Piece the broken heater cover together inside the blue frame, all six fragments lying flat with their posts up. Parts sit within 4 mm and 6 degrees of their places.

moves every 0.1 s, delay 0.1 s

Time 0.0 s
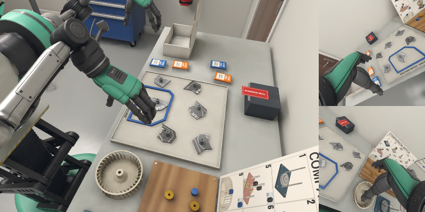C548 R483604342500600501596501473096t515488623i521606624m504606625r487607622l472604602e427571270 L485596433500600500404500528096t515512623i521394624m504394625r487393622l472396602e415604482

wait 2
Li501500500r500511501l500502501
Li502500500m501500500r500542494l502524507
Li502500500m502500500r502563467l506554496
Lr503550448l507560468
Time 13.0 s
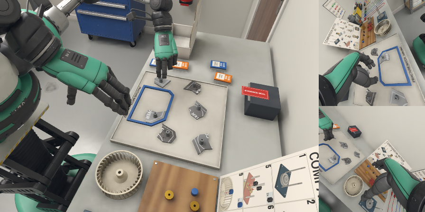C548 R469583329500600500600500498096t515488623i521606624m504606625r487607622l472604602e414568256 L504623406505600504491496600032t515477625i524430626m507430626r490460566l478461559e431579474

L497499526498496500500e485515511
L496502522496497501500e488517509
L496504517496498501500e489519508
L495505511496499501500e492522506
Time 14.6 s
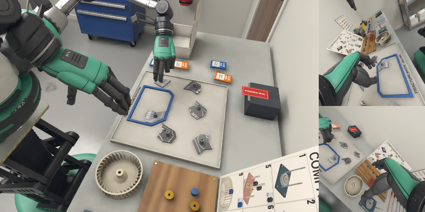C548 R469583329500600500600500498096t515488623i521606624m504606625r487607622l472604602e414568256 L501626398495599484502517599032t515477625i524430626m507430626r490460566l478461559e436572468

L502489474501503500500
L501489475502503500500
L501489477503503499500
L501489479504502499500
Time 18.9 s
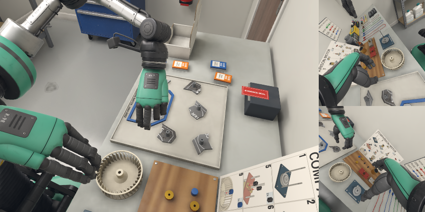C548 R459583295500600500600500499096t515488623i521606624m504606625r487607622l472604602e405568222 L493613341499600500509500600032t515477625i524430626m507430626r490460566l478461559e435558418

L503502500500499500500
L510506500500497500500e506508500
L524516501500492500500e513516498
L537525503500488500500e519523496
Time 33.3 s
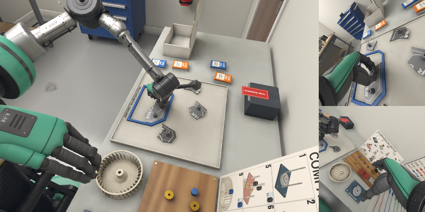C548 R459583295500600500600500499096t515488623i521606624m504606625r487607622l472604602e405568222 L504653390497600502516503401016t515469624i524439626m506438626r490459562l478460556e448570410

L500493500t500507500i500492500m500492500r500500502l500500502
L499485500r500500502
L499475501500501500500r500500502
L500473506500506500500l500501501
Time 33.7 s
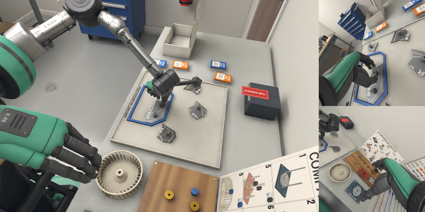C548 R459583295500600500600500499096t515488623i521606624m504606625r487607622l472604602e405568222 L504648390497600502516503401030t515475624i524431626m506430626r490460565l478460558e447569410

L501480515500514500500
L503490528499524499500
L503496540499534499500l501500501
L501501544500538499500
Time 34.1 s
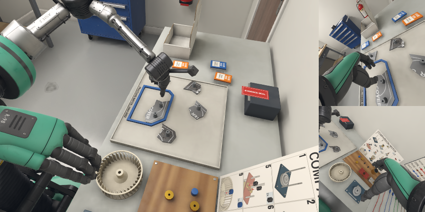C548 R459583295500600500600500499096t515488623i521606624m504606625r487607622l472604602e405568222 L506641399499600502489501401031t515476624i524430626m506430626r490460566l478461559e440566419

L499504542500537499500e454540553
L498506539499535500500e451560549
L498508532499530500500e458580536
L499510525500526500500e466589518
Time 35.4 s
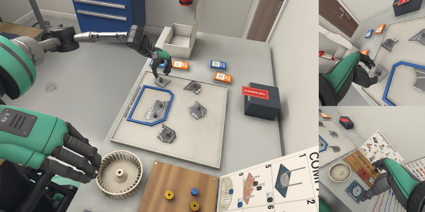C548 R459583295500600500600500499096t515488623i521606624m504606625r487607622l472604602e405568222 L505646426500600500417500445031t515476624i524430626m506430626r490460566l479461560e407617445

L499507499t500495499i499504499m500503499r500500499l500500499
L499511499t500498500r500500501l500501500
L499512499t500496500i500506500m500506500
L500511499t500497500i500504500r500500501
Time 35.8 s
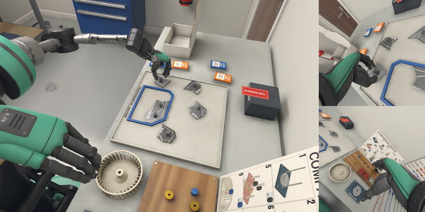C548 R459583295500600500600500499096t515488623i521606624m504606625r487607622l472604602e405568222 L504650426500600500417500445024t515473624i523435625m506433625r490460566l479461560e406619445

L500508500t500496500i500504500m500505500
Lt500496500i500505500m500505500
L500501500m500505500
Lt500496500i500505500m500505500
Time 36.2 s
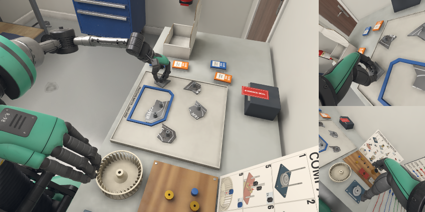C548 R459583295500600500600500499096t515488623i521606624m504606625r487607622l472604602e405568222 L505652426500600500417500445013t515468624i524440625m506440626r490460566l479461560e406619444

Lt500496500i500505500m500506500
Lt500496500i500505500m500506500
Lt500501500i500506500m500500499
L499500500501500500500t500497499i500502499m500502498r500500499
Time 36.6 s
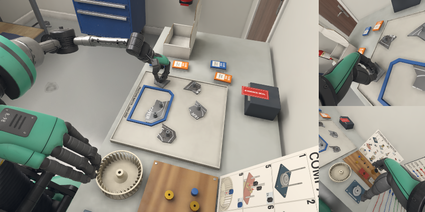C548 R459583295500600500600500499096t515488623i521606624m504606625r487607622l472604602e405568222 L505652426500600500417500444008t515467625i524445626m506444626r490460566l479461560e406619444

Lt500494498i499501499m500503498r500500498l500499498
Lt500493498m500504499r500500497l501500497
Li499501499r500500497l501500497
Li500502499m500503499r500500497l500500498
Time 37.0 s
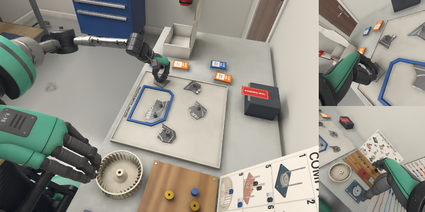C548 R459583295500600500600500499096t515488623i521606624m504606625r487607622l472604602e405568222 L504652426500600500417500445007t515466624i524445626m506444626r490460564l479461558e406619444

Lr500499498
hold
L500499500r499499499l500499499
L500496500
L500492500
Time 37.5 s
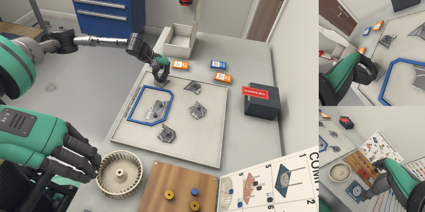C548 R459583295500600500600500499096t515488623i521606624m504606625r487607622l472604602e405568222 L504652426500600500417500444007t515466624i524445625m506444626r490459561l478460556e406619444

L500484499
L499478497500502500500
L497481487499508500500
L494488476499515500500
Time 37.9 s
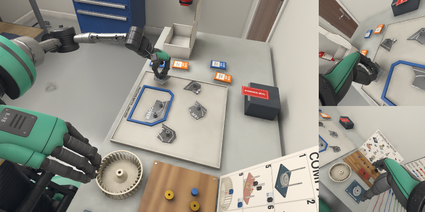C548 R459583295500600500600500499096t515488623i521606624m504606625r487607622l472604602e405568222 L504644423500600500414500449007t515466624i524445625m506444626r490459561l478460555e407618445

L490494463500524499500
L486498453500531499500e492509499
L482500450499534500500
L480500451499535500500
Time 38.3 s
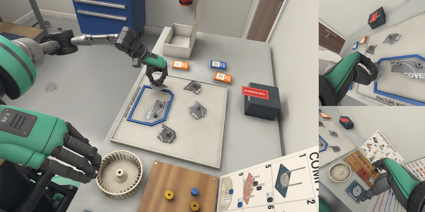C548 R459583295500600500600500499096t515488623i521606624m504606625r487607622l472604602e405568222 L498643405501600500401501489007t515466624i524445625m506444626r490459561l478460555e404621444

L478499453499536500500
L476499455499535500500
L475499460499533500500
L477500466499529500500
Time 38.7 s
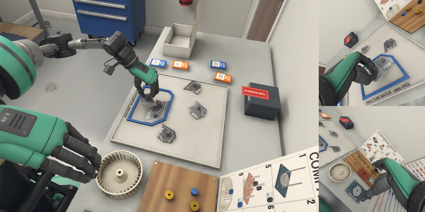C548 R459583295500600500600500499096t515488623i521606624m504606625r487607622l472604602e405568222 L488643386501600499408501539007t515466624i524445625m506444626r490459561l478460555e402625443

L484502477499520500500
L491505488499511501500
L496509496499505501500
L499513499e494502500
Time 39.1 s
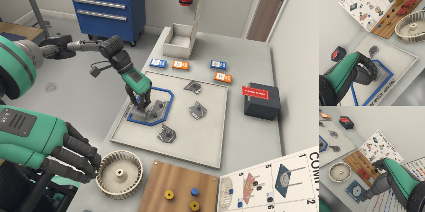C548 R459583295500600500600500499096t515488623i521606624m504606625r487607622l472604602e405568222 L483645379500600499418501557007t515466624i524445625m506444626r490459561l478460555e401626443

L500511500
L500506500t501495499
L500503500
hold
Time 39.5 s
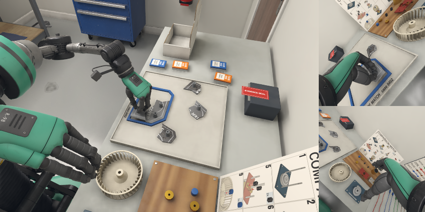C548 R459583295500600500600500499096t515488623i521606624m504606625r487607622l472604602e405568222 L483648379500600498418501557007t516466624i524445625m506444626r490459561l478460555e400626443

hold
hold
hold
L499501500501500498500
L497503501503501496500
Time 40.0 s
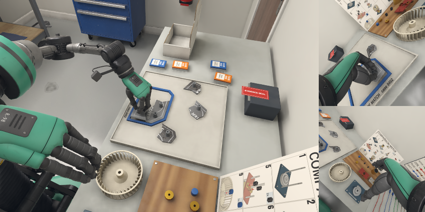C548 R459583295500600500600500499096t515488623i521606624m504606625r487607622l472604602e405568222 L483649379501600499418501557007t516466624i524445625m506444626r490459561l478460555e400627443

L496504501504502496500
L498503500
L500503500
L500504500
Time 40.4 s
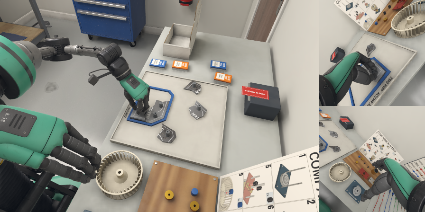C548 R459583295500600500600500499096t515488623i521606624m504606625r487607622l472604602e405568222 L482650379504600502419502559007t516466624i524445625m506444626r490459561l478460555e398628442

L500504500
L500503499
L501502499t500496499m500502499
L501501499t500499500i500501500m500501500
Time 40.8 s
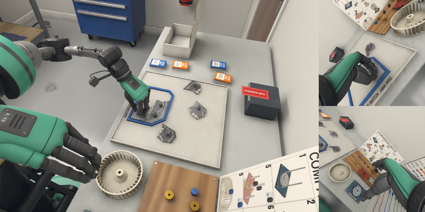C548 R459583295500600500600500499096t515488623i521606624m504606625r487607622l472604602e405568222 L483652379504600502419502559007t516466624i524445625m506444626r490459561l478460555e398628442

L500501499t500501500i500499500m500499500
Lt500502500i500498500m500498500
L500500500t500502500i500497500m500498500
Lt500503500i500497500m500497500
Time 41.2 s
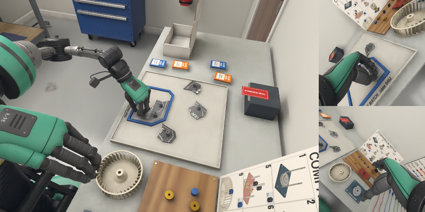C548 R459583295500600500600500499096t515488623i521606624m504606625r487607622l472604602e405568222 L483652379504600502419502558011t516468625i524443625m506442626r490459561l478460555e398628442

Li500495500m500495500r500500501l500500501
Lt500500499r500500502l500500502
Lt500499500
L500498500t500501500i500496500m500497499r500500502l500500502
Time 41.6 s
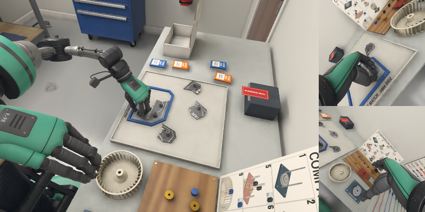C548 R459583295500600500600500499096t515488623i521606624m504606625r487607622l472604602e405568222 L483652379504600502419502559017t516470624i524438625m506437626r490459563l478460557e398628442

L500495500t499507500i499492500m500493499r500500502
L500488500r500500502
L500479500l501500501
L502474498500499500500r500501501
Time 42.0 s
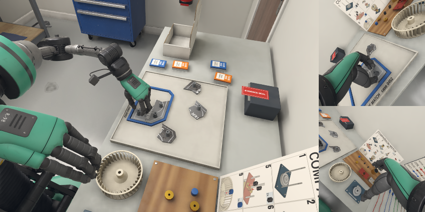C548 R459583295500600500600500499096t515488623i521606624m504606625r487607622l472604602e405568222 L483647379504600502419502559030t515476624i523431625m506431625r490459565l478460558e400626443

L509479493500497500500r500501501l501501501
L517487488499494500500
L520494486499493501500
L520498484499493501500
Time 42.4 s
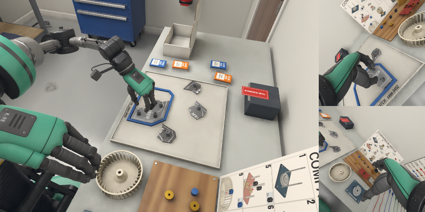C548 R459583295500600500600500499096t515488623i521606624m504606625r487607622l472604602e405568222 L489641375503600502415502552031t515476624i523430625m506430625r490460566l479461559e409615445

L521499485499493500500
L522499485500492500500e523413494
L522501483499491500500e526418481
L522504477498492501500e530441472
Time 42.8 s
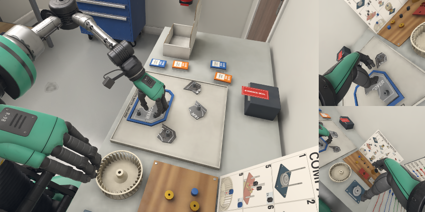C548 R459583295500600500600500499096t515488623i521606624m504606625r487607622l472604602e405568222 L497641369502600503410501543031t515476624i523430625m506430625r490460566l479461559e417590444

L524505475498491500500
L525508472499490500500
L520508475499492500500
L512505483498495500500
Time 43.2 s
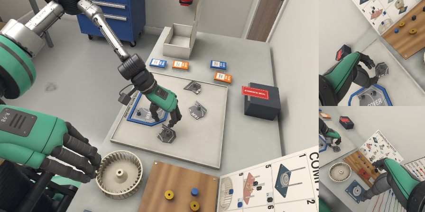C548 R459583295500600500600500499096t515488623i521606624m504606625r487607622l472604602e405568222 L508645357500600501404500529031t515476624i523430625m506430625r490460566l479461559e433567427

L505502493
L501500498
hold
hold
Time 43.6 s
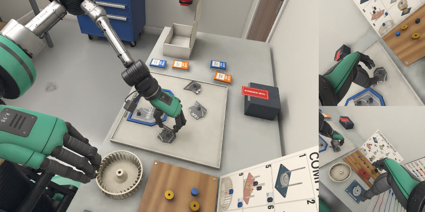C548 R459583295500600500600500499096t515488623i521606624m504606625r487607622l472604602e405568222 L509645356500600500404500527031t515476624i523430625m506430625r490460566l479461559e435566425

hold
L500504500t500497500i500503500m500503500
L499508501t501498500i500501500m500501500
L499512501t501496500i500502500m500501500r500499498l500500498
L500515501t500497500i500504500m500504500r500499500l501500500
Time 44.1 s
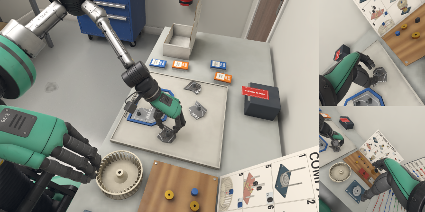C548 R459583295500600500600500499096t515488623i521606624m504606625r487607622l472604602e405568222 L509647356500600500404500528028t515474624i523432625m506432625r490460566l479461559e436567424

L500513500t500496500i500505500r500500501l500500501
L500509500t500497500i500505500m500504500l500500501
L500504500t500497500i500505500m500504500
Lt500497500i500505500m500504500
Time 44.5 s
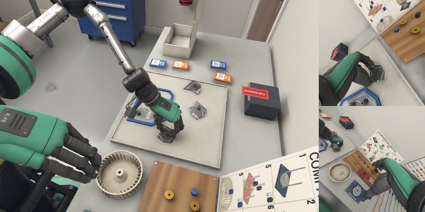C548 R459583295500600500600500499096t515488623i521606624m504606625r487607622l472604602e405568222 L509653356500600500404500528018t515470624i523437625m506436625r490460566l479461560e437568424

L499500500t500497500i500505500m500505500
Lt500497500i500505500m500505500
Lt500497500i500506500m500505500
Lt499496500i500506500m500505500
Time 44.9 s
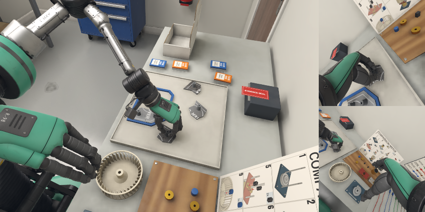C548 R459583295500600500600500499096t515488623i521606624m504606625r487607622l472604602e405568222 L509653356500600500404500528009t516467624i523443626m506442625r490460566l478461560e437568424

Lt500499500i500502500m500501500
Lt500496499i500501499m500501499r500500498l500500499
Lr500500497l501500497
Lt500494499i499503499m500504499r500500497
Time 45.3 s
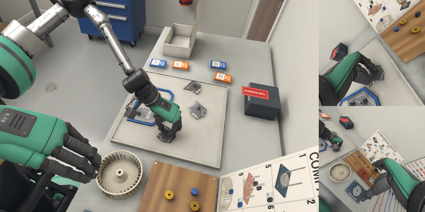C548 R459583295500600500600500499096t515488623i521606624m504606625r487607622l472604602e405568222 L509653356500600500404500528007t515467624i524445626m506443626r490460565l478461559e437568424

Li499504499r500500497l501499498
hold
Lr500499498l500499498
hold
hold
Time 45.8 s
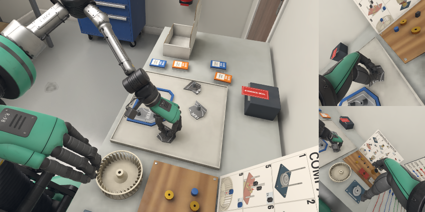C548 R459583295500600500600500499096t515488623i521606624m504606625r487607622l472604602e405568222 L509653356500600500404501528006t515466625i524446626m507444626r490459561l479460555e437568424

hold
hold
L500501501
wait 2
L500497501
L500492501
L500484500t501494498i500502499m499504498
L500478502500499500500
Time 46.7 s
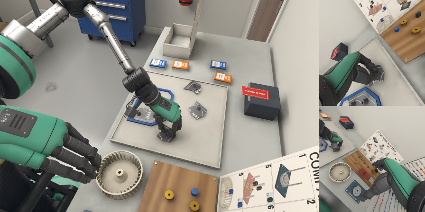C548 R459583295500600500600500499096t515488623i521606624m504606625r487607622l472604602e405568222 L509651356500600500404500527006t515466625i524446626m507443626r490459561l479460555e436567424

L501481510500497500500
L502488521501495500500
L503494535501492501500
L503498545500489501500
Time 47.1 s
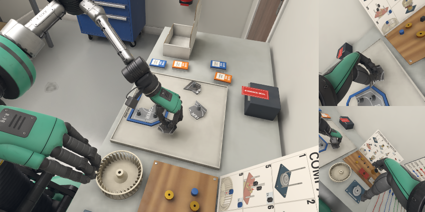C548 R459583295500600500600500499096t515488623i521606624m504606625r487607622l472604602e405568222 L510644361500600500403500523006t516466624i524446625m506444626r490459561l479460555e433567427

L502500550500488500500
L499500551500488500500
L497499551501488500500
L495500550501488500500e473554524
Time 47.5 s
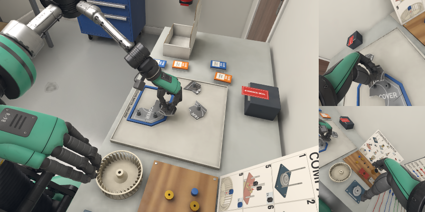C548 R459583295500600500600500499096t515488623i521606624m504606625r487607622l472604602e405568222 L510644384500600500400500504006t516466624i524446625m506444626r490459561l479460555e420581441

L493501545501489501500e477578517
L492502538501491501500e482579506
L494503527501493501500e488550499
L496506516e492523499
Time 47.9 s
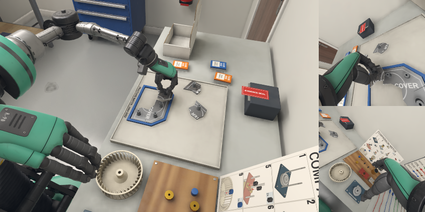C548 R459583295500600500600500499096t515488623i521606624m504606625r487607622l472604602e405568222 L508644402500600500401500490006t516466624i524446625m506444626r490459561l479460555e412610445

L498508506501498500500e496509499
L498514503501499500500e496506500
L500511501e498503500
L500507500
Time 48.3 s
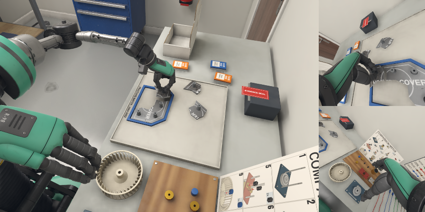C548 R459583295500600500600500499096t515488623i521606624m504606625r487607622l472604602e405568222 L507648404499600500401500487006t516466624i524446625m506444626r490459561l479460555e410613445

L500503500
hold
hold
hold
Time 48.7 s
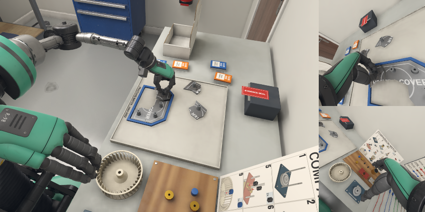C548 R459583295500600500600500499096t515488623i521606624m504606625r487607622l472604602e405568222 L507650405500600501401500487006t516466624i524446625m506444626r490459561l479460555e410614445

hold
L500499499500502499500
L501499498501506498500
L501501498501506498500
L500502499
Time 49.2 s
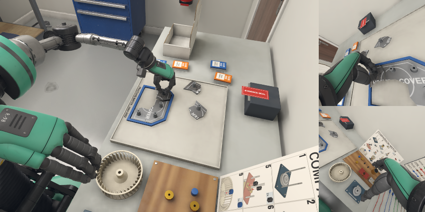C548 R459583295500600500600500499096t515488623i521606624m504606625r487607622l472604602e405568222 L508650404502600501400502493006t516466624i524446625m506444626r490459561l479460555e410615444

L500503500500501499500
L500504500
L500503500500501500500
L500502499500502500500
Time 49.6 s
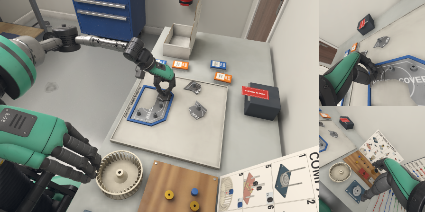C548 R459583295500600500600500499096t515488623i521606624m504606625r487607622l472604602e405568222 L508651404502600501400503494006t516466624i524446625m506444626r490459561l479460555e409617444

L500502500t500497499i499501500m500502499
L500502500t500499500i500499500m500500501
L500501500t500501500m500499500
Lt500502500i500498500m500498500
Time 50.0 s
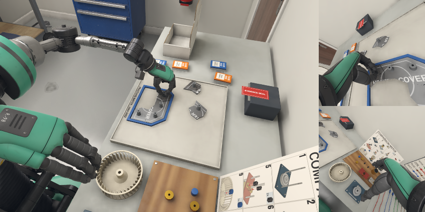C548 R459583295500600500600500499096t515488623i521606624m504606625r487607622l472604602e405568222 L508652404502600501400503496008t516467625i524446626m506443626r490459561l479460555e409617444

L500500500t500502500i500497500m500497500
Lt500503500i500497500m500497500
Li500493500m500495500r500500502l500500502
Lt499500500m500497499
Lr500500502
